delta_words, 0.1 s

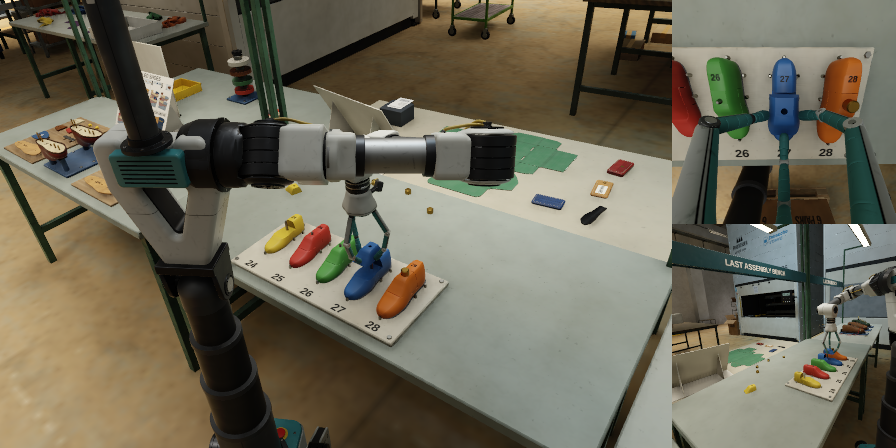R -9 850 1079, 0 100 -2, 34 -2 -94, 41, tips 0 -30 199, 26 16 200, -17 10 198. Base. Camera 954, -5 57 82, 100 10 0

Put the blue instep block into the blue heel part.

R down 6 near 1 tipaway 0 close 15t500507499i493491498m500500500 B500500500
